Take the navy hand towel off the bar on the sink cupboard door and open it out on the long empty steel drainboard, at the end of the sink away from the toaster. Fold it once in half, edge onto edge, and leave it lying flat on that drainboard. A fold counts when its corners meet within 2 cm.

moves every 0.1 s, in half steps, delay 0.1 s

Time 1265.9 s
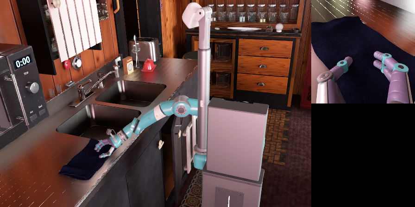C526 R414726576416541466456483588040t500472622i510527623m490526622e516675588

R466506489500502500500
R466506491
R470506493
R472506495
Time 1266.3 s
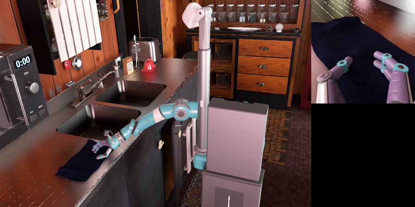C526 R411726573415541467457483589040t500472622i510527623m490527623e516680586

hold
hold
hold
R480500501
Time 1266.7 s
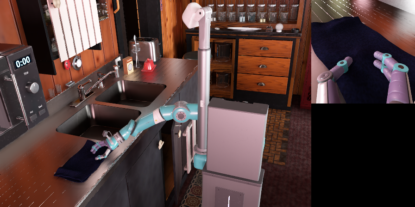C526 R410725573415541467457483589040t500472622i510527623m490527623e516681586

R482492502
R484484504
R490478508t500500501
R498484514t500501500
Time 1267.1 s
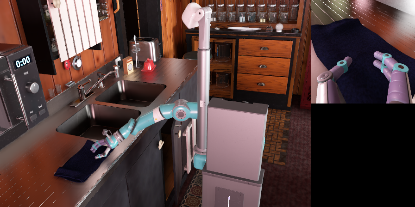C526 R410722573415541467457483589041t500471622i510527623m490527623e516677586

R504494516500498498500
R502506514
R498514510
R492518506
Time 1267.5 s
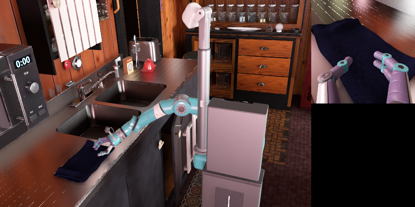C526 R413722575415542467457483588040t500472622i510527623m490527623e517672588

R490522506
R488518504
R486514504
R486510502
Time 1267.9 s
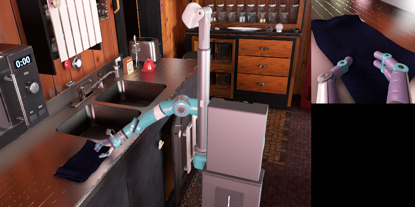C526 R414725576415542467457483588040t500473622i510527623m490527623e517674588

hold
hold
R484506502
R480506499t500499500
R474506495
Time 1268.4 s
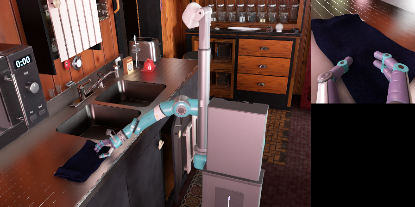C526 R414726575415542467457483588040t500473622i510527623m490527623e517675588

R470506493500500500500
R468506491
R468504493500502500500
R470506495m500501500
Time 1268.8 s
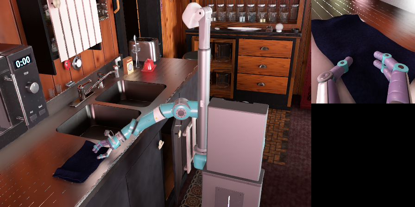C526 R411725574415541467457483589040t500473622i510527623m490527623e516679587

R472506497
Rt500498501
R478506499
hold
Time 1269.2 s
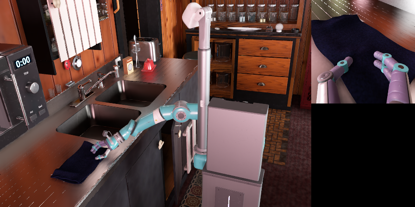C526 R410725573415541468458483589041t500472622i510527623m490527623e516680586

hold
R480498501m500499500
R482490502m500500499
R484478502498498500500t500498500
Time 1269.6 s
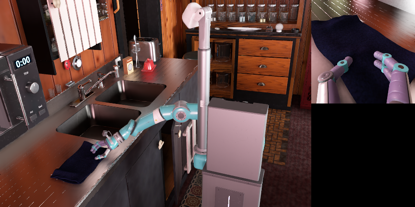C526 R410724573415542468458483589041t500472623i510527623m490527623e516679586

R484468500496498502500t500496500i500504500m500503500
R488462496490496504500t500497500
R492456492482492506500t500497500i500504500m500504501
R496454490476490507500t500495500i500506500m500506501
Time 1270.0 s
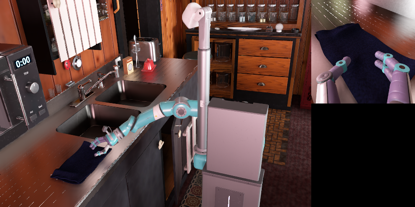C526 R411716571415537462455488589047t500468623i510530623m490530623e517674587

R496454488474490509500t500497500i500504500m500504500
R496462490478492507500t500495500i500506500m500505500
R494474492484494506500i500504500
R492488496490496504500
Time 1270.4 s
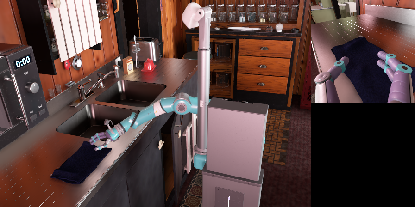C526 R412707568416526453451499587058t500464623i510536623m490535623e517670588

hold
R488502502500498500500
hold
hold
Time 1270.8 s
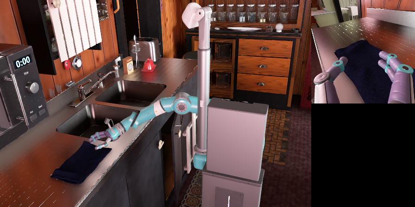C526 R413707568416524452450500587060t500462623i510537623m490536623e517670588

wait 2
R490504504
hold
R490502502
hold
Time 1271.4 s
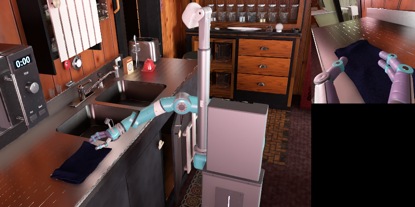C526 R413707568416524452450500587060t500462623i510537623m490536623e517670588

hold
hold
R486482504500502500500t500497500i500503500m500504500
R484458506498502502500t500495500i500504500m500505500
R482430508498504504500t500491500i500509500m500509500
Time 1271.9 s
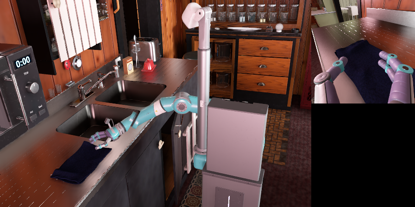C526 R412704568415524452451500587062t500461623i510538623m490538624e518667588

R478412509498506504500t500496500i500504500m500504500
R476402509498506504500t500490500i500510500m500510500
R476400509498506504500t500497500i500503500m500504500
R474400509498508504500t500489499i500511499m500511499
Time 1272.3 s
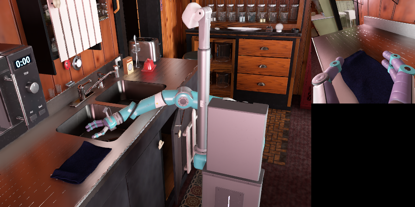C526 R410685570413520456455500589080t500452623i510546624m490546624e520660588

R474404507498508504500t500496499i500503499m500503499
R476420507498506504500t500489499i500510499m500510499
R478440507498504504500t500490500i500510500m500510500
R478466505t500492500
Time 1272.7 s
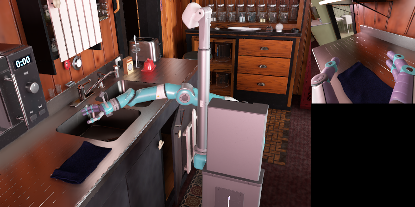C526 R409667571410517460459499591097t500443622i510554623m490555623e521657587

Ri500505500
Rt500499500m500501500
hold
hold
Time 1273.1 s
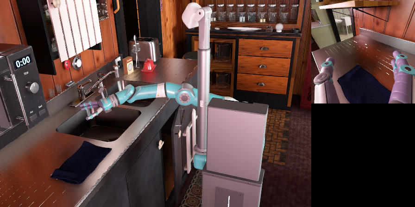C526 R408664571410516460460500591106t500437622i510562623m490562623e521658587

hold
R482498504
hold
R482498504
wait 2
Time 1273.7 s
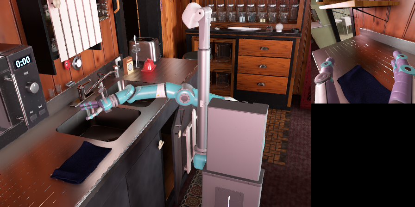C526 R408664571410516460460500591106t500437622i510562623m490562623e521658587

hold
hold
hold
hold
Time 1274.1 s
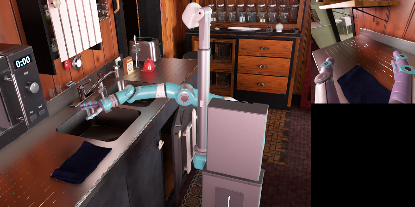C526 R408664571410516460460500591106t500437622i510562623m490562623e521658587

hold
